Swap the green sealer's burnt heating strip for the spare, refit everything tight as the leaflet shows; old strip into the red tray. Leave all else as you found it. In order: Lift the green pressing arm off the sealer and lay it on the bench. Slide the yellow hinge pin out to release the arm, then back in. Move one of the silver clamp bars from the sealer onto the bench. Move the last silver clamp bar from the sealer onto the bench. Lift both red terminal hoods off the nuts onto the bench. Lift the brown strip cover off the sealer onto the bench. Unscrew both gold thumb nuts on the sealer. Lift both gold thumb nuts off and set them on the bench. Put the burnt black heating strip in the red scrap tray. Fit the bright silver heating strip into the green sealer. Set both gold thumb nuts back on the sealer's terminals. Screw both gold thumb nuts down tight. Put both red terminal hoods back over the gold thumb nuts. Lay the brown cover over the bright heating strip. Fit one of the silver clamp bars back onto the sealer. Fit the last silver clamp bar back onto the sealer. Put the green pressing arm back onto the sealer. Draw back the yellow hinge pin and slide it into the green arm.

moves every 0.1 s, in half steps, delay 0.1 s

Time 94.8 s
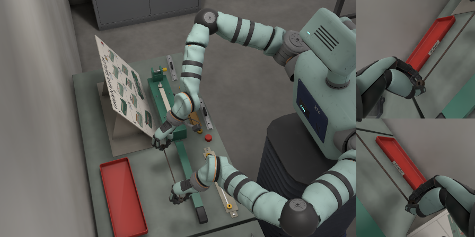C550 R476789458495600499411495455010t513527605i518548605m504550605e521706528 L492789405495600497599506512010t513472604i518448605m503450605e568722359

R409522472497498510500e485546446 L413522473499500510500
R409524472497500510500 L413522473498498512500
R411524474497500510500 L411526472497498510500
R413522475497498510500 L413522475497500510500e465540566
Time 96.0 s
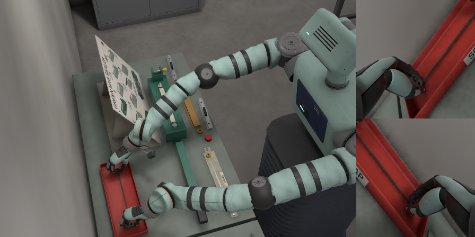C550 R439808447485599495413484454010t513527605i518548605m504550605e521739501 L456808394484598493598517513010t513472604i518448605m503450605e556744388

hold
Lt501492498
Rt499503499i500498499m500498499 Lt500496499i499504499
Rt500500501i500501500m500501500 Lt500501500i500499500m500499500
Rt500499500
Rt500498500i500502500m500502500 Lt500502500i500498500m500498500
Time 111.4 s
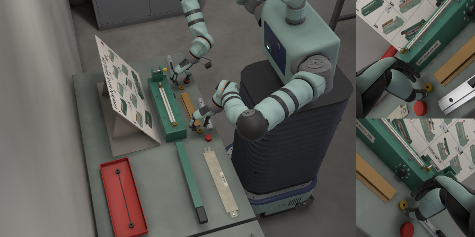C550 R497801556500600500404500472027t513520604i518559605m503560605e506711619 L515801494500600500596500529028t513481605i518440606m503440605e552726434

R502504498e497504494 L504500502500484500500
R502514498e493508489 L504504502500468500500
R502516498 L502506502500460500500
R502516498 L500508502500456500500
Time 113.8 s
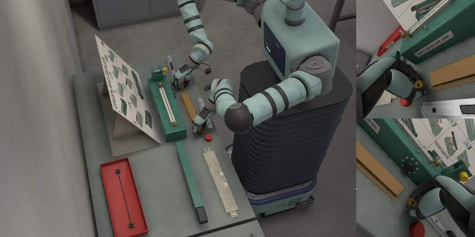C550 R497809555500600500404500472015t513525604i518552605m503552605e504717616 L515809495500600500575500566015t512476604i518450606m503448605e543732445

R502494500
R502480498498496500500 L502486500
R502464498498490500500 L502474500
R502460496500468502500e515462524 L500466502500498500500
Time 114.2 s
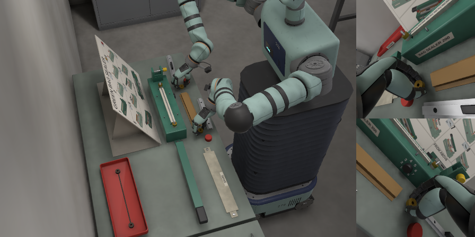C550 R497806555500600499405500469015t512525604i518552605m503552605e504715617 L515807495500600500575500566015t512476604i517449606m503448605e543731445

R501464494502446502500e520460531 L498464504500496500500e502484500
R501470492500440500500e520464531 L497466508e510526487
R499476494500444500500 L496472512500498500500e507534489
R499478494500448500500 L498476516500500498500e479424540
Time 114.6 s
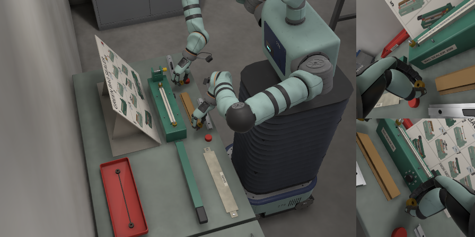C550 R497799554499600500426499432015t512525604i518552605m503552605e509705625 L514800496501600500574500568015t512476604i517449606m503448605e545731444

R499474492500442500500 L492466503500496500500e474324579
R499468492500422500500 L487452494498490502500i500506498m500502499e494356562
R502460488500406500500 L484444502500488502500t501492498m500503499e507426527
R500458484500400500500 L483448506500490500500t501494498m500502499
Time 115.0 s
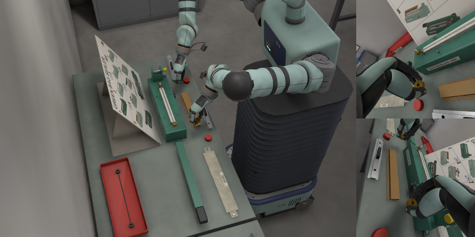C550 R496793552499600499475499403015t512525604i518552605m503552605e512693621 L511791498500600500570500571015t512476604i518450606m503448605e542703456

R496460481502398500500 L478456499500492498500
R494460483502398500500e491494448 L465470491
R486466484502402498500e479530473 L457484486500498500500t501493499i500505499
R461480489502412498500e465562475 L456490484500498502500
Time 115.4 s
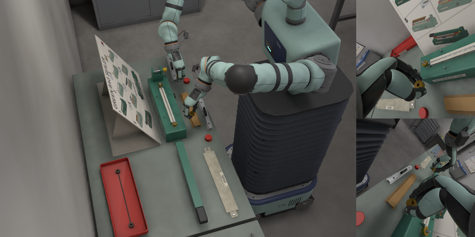C550 R494785548499600499550500413015t512525604i518552605m503552605e511690610 L504785496501600500567499574015t512476604i518450605m503448605e543701456

R439490488502420500500e459576458 L456492484500498502500
R431498487502428500500 L458496482
R437502486502438500500 L464500481
R453502486500446500500 L474502485500498502500
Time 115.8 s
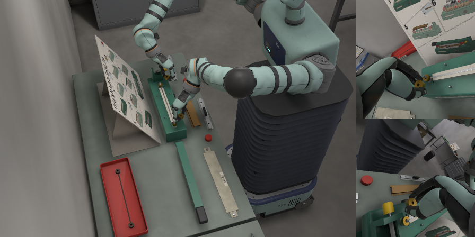C550 R479784546500600500588500453015t512525604i518552605m503552605e504704597 L494785493501600500566499575015t512476605i518450606m503448605e543704454

R473504490500452500500 L483504492500496502500
R491506495500458500500 L488504496500494500500
R500506498502468500500 L492504497500492502500
R504502501502484502500 L498502498500496502500
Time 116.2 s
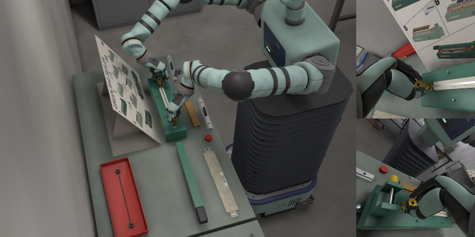C550 R475786544500600499598499481015t512525604i518552605m503552605e502710588 L491786491501600500563500577015t512476605i518450606m503448605e542705455

hold
hold
R504496501500500500500
hold
R504500501 L500498502
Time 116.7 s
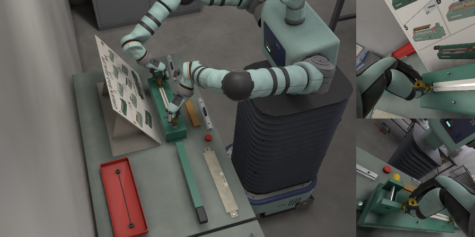C550 R475786545500600500599500485015t512525604i518552605m503552605e503711586 L490786491500600500563500578015t512476605i518450606m503448605e541706455

R504506502 L498504502
R504508502 L498508502i499505498m501501500
R504504502 L500504500
hold
